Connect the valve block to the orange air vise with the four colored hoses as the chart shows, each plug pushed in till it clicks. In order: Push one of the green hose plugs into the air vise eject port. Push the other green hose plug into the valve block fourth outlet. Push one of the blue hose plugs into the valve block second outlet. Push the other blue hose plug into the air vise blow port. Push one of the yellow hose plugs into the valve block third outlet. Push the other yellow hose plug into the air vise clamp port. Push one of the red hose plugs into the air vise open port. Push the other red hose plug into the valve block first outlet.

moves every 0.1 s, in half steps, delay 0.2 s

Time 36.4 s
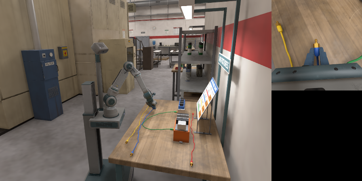C516 R549683727541582541571500430015e476563702

R570478500502552500500
R562490501500546500500
R556498499500540500500e516518531
R556504497500540500500e510528570
R558508499500544500500
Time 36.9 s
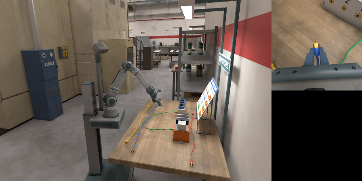C516 R567679727554582519533500406015e478565707

R562512499500546498500
R566518494500550498500
R568520490500552498500
R563520488498548498500
R557520487498538498500e519624583
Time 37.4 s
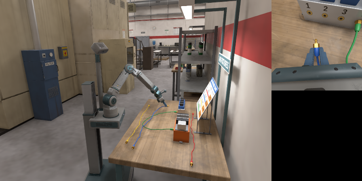C516 R582682725557582498494501400015e478587742

R547514485500520500500e523592545
R535506490502508500500e521556517
R520500491e514524503
R508500496
hold
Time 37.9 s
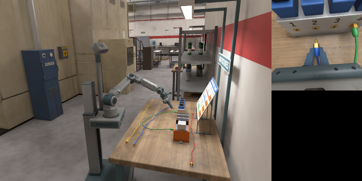C516 R595686723555582484471500404015e483608754

hold
R510496495
R520492493
R524496491
R520500493
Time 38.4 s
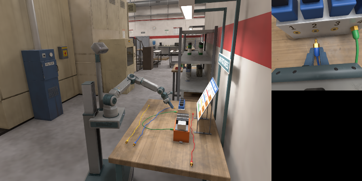C516 R597685722555582484472501404015e485609753

R516500495
R516498495
R516498495e510518499
R516500495e508522502
hold
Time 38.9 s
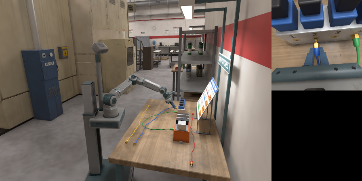C516 R602684720555582484471501404015e489612752

hold
hold
R516500495
R526500493e514524497
R528500490e516532499
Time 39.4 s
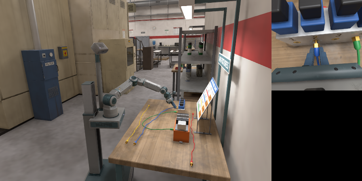C516 R603684720555582484472501404015e490614752

R530500490e516528497
R524502493
R520502493e506516500
R514502495e500508502
R506502496e494498504
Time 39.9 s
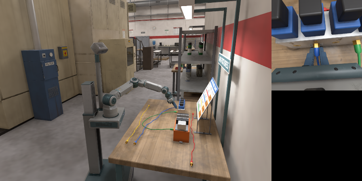C516 R606684719554583484472500404015e492620752

R504500496e496496502
Re500498500
R506500496
R506500496
hold
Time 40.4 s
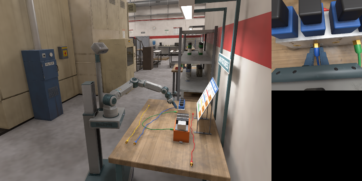C516 R606684719555582485472501404015e491619753

R502500496
R498500498498500498521
hold
hold
hold
R498498502
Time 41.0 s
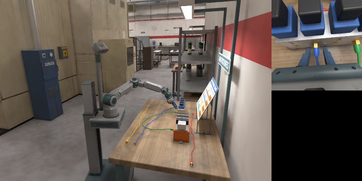C516 R606684719555582484472500404036e490619753

R492490502
R482478499
R457462480
R431452456500502500500
R418458430500508500500
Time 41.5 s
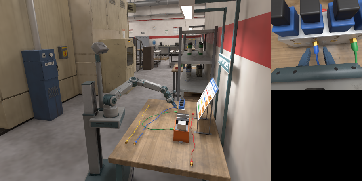C516 R601680718555582484472500404036e486614754

R415474413500516500500
R416486403500524500500
R418490396500532500500
R420492392500534500500
R422494390498536502500
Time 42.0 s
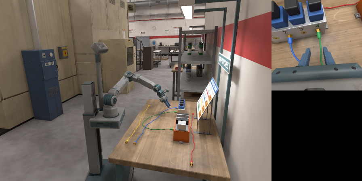C516 R578673695552582475456501410036e476600754

R422498390498536502500
R424498392498536500500
R424498390500536500500
R424500390500536500500
R426502390500536500500
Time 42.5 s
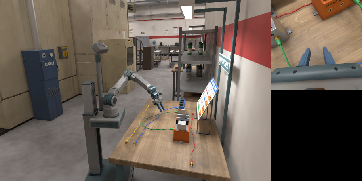C516 R556672665541582460429501429036e477597752

R426504390500534502500
R426504390498534502500
R426504392498536500500
R426506392500536500500
R426506392500534500500
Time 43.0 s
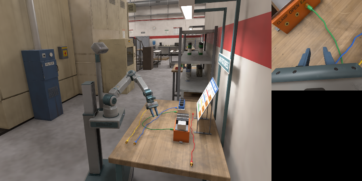C516 R534673633524582448409501460036e488597743

R426508392500534500500
R426510392500534500500
R428512392500534502500
R430514392500534502500
R430516394498534500500
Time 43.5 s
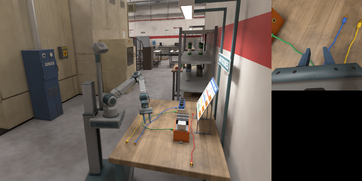C516 R516676606508582443401501488036e504598722

R430518396498534500500
R434524402500532500500
R441528409500530500500e543560405
R452534429500526500500e548604433
R467536452500518500500e548648459
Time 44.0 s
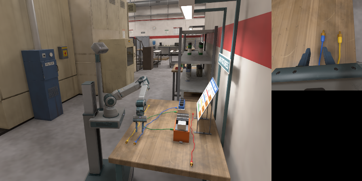C516 R497682578490582444402500519036e518609695

R482526473498508500500e535658482
R493512490e516600497
hold
hold
hold
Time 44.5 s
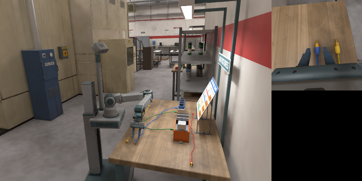C516 R493687571485582444404500527036e525637689

hold
R498504498
R498508496502498500500
R498512496
R500512496500498500500
R500510496500496500500
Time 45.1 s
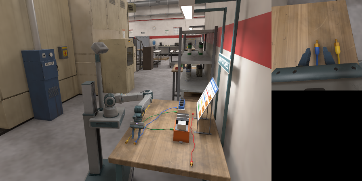C516 R492689571485582445403500526036e525637688

R498510496500496500500
R498510496
R500510496500498500500
R500510496500496500500
R498510498
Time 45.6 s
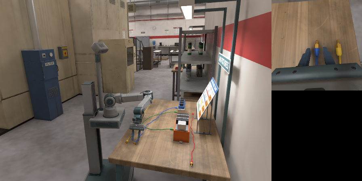C516 R492692570487582444403500523036e526638687

R498510500
R500512500
R500512500
R500512500
R500510500e500510498
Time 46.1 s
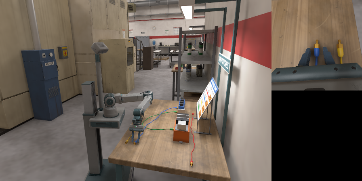C516 R492695569487582444402500522036e526639686

R500510500e500512498
R500500500e500494500
hold
hold
hold
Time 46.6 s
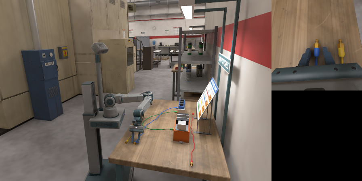C516 R492695569487582444402500522036e526639686

hold
hold
hold
R500498500
hold
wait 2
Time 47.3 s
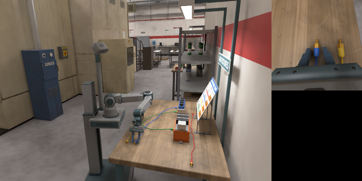C516 R492695569487582444402500522036e526639686

R500500500500500500464
hold
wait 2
R500496500
R500490500
R506474502500496500500
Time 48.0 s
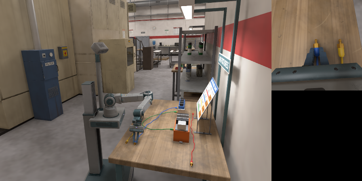C516 R492695569487582444402500522015e526639686

R516454505500490500500
R533444510500476500500e495462518
R551448515500460500500e493460524
R565458522500450500500e491458527
R572468526500444500500e491462525
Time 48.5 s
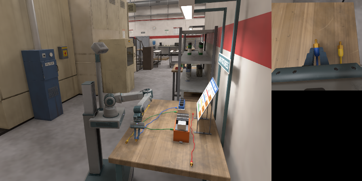C516 R497685571495582443400500509015e525630690

R576478528502442500500e493470518
R576488530502444500500e493474510
R578496532500444500500e495480510
R578500534500444500500e496486504
R578506532500444500500e498490496
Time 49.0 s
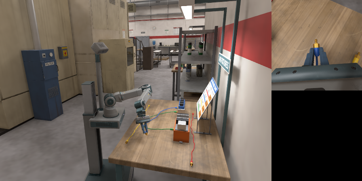C516 R517678578524582448409500458015e523622695

R576512530502444498500e499494488
R574516528502444498500e501496478
R574520526500442500500e503500474
R573522520500446500500e504506468
R569522510502454500500e506514464
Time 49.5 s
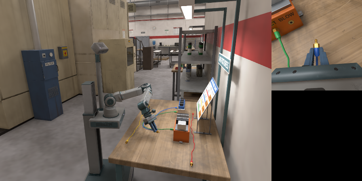C516 R539681587547582468444500417015e523621692

R558518503502468500500e504514468
R546512495500484500500e503512480
R532504494e501506490
R518500495500500498500e502504496
hold
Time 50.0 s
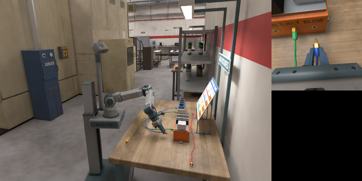C516 R555686588554582484472500404015e524624685

hold
hold
R510494497
R520490497
R520492495
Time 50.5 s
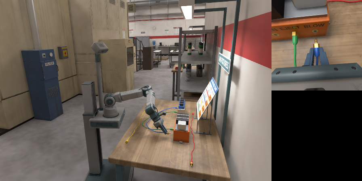C516 R558685587555582484472500404015e524625684

R518498495
R518500495
R518500495
R516500495
R514500495
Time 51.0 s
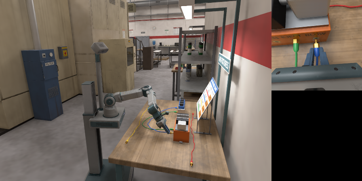C516 R562684586555582484472500404015e524624683

hold
R508500500
hold
hold
R516500495e502510496
R526500493
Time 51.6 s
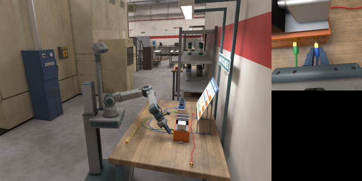C516 R563684585554582484471500404015e524625682

R526500493
R530502492
R524502495
hold
R514502497
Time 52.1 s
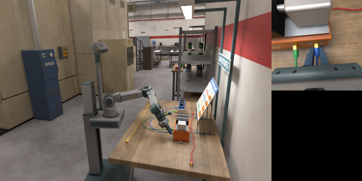C516 R566684585553583484472500404015e524626681

R508502498
R506500500
R506500500
hold
hold
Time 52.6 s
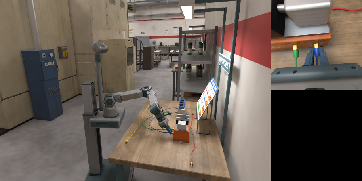C516 R566684585554582484471500404015e524625681

R504500500
R500500502500500498521
hold
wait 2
R498498500
R494490502
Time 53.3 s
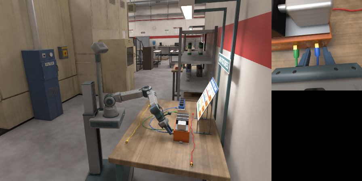C516 R566684585555582484472500404036e524625682

R487478511
R470462538e494478540
R458454568500498500500e490470571
R459460596500492500500e483464591
R464474614500484502500e477468597
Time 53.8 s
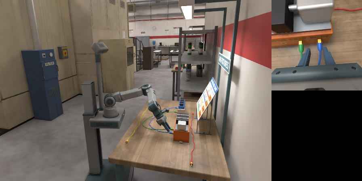C516 R558676596556582484473500404036e522620690

R469486624500476502500e473474596
R473490628500468500500e469476590
R477492627500466500500e465478586
R477496629500466502500e459480584
R479498631500464502500e455484585
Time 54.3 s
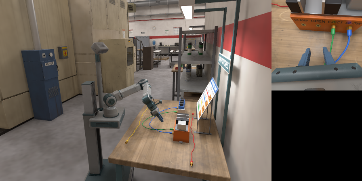C516 R551673626558582497495500400036e514613716

R479498631502464500500e451486583
R479500629502464500500e446490581
R481502629500464500500e438490580
R481502631500464502500e434494578
R481502629502466502500e430498576
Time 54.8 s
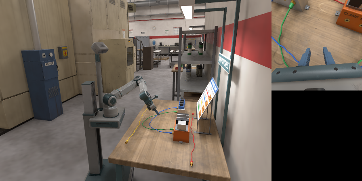C516 R546673662556582515527499404036e500609739

R481504629502466500500e426500570
R483506629500466500500e422502566
R483506627500466500500e421502559
R483506627500464500500e421504553
R483508627502464500500e421508549
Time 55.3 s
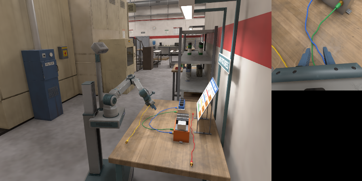C516 R541674701546582534559499419036e479610758

R483510629502466500500e422510542
R485512627500466500500e426508534
R485514625500466500500e432512530
R485516625502466500500e439516525
R485520625502466500500e445516521
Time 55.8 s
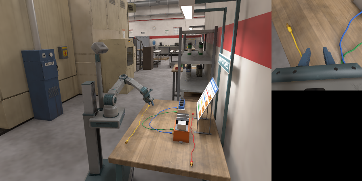C516 R537677732535582546580499440036e457613769

R487526621500466500500e455518517
R488534615500468500500e467524514
R491542593502474500500e485528511
R493546562502480500500e495530510
R498536530
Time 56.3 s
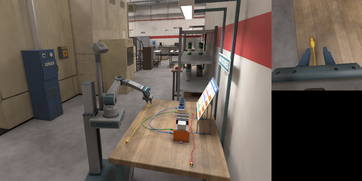C516 R533686766518582554595500468036e447619774

R501522510500496500500
R500510500
hold
hold
hold
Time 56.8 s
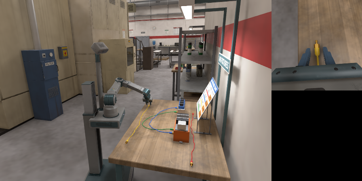C516 R533691768517582555596500472036e447622775

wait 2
R500504502
R502506506
R502508506500498500500
R502510506
R502510506500498500500
R500510504
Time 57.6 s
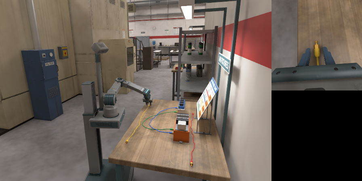C516 R534693770516582555596500473036e447623775

R500510500
R500510498
R500510498
R500512500e502512502
R500510500e502514502
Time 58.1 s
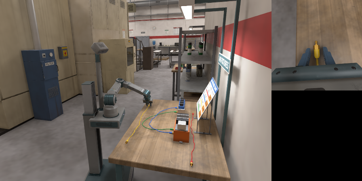C516 R534695770516582555596500473035e448624775

R500500500e498496500
hold
hold
hold
hold
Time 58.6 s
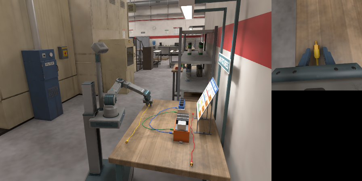C516 R534695770516582555596500473036e448624775

hold
hold
R500498500
hold
hold
hold
R498500496
R498500494500500500464
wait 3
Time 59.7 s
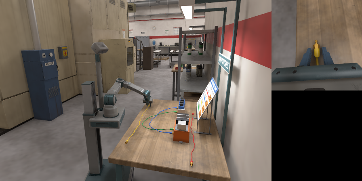C516 R534695769516582555596500473015e448624775

R500500500
R504494498
R508484496
R519464487500506500500
R531448476502514500500e515472489
R542446460502530500500e512476491
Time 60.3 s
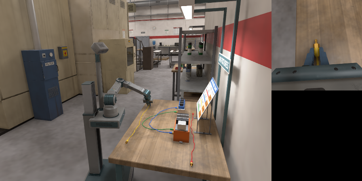C516 R535693768516582555596500473015e449621774

R551454449500544500500e510480491
R553464441500550500500e510486493
R554474435500552500500e514496495
R556482431500552498500e518500495
R556488431498552498500e522506495
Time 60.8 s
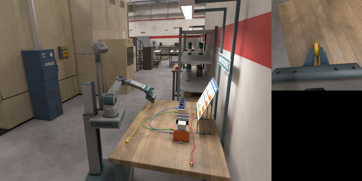C516 R547680756534582547581501441015e453617772

R556492431500552500500e524512497
R556498431500552500500e528516496
R556502429500552498500e532518494
R554504429500552498500e532520494
R554510431498550500500e534522494
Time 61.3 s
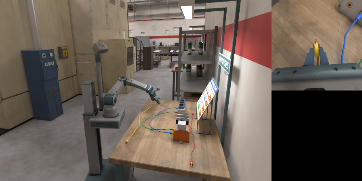C516 R563678736552582525543501410015e461619770

R554514431498552500500e538526492
R554516435500552498500e539528490
R555518439500550498500e547536485
R557520445500546500500e549538483
R558520455500538500500
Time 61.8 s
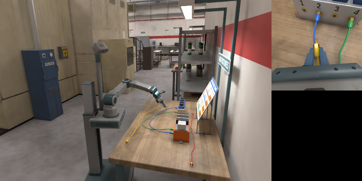C516 R578682718558581497495500400015e472627768

R550514469500522498500
R539506482500508498500
R524502491
R512500497
R504500500
